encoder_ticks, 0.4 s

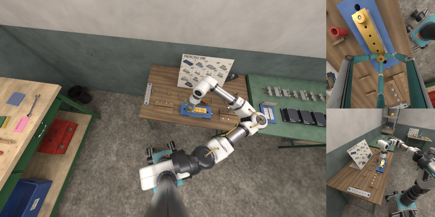R joints 86 79 -72 116 -88 98 117, 421 -337 74, 0 0 -100, -19 98 1, 21, tips 0 -17 198, 15 9 199, -14 9 199. Torso joints 258. Base. Camera 137 -24 937, 36 -9 -93, -26 -97 0
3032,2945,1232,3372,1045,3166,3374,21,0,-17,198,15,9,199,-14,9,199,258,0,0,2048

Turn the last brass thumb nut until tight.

3023,2945,1244,3373,1044,3168,3886,7,0,-15,197,11,7,198,-10,6,198,258,0,0,2048
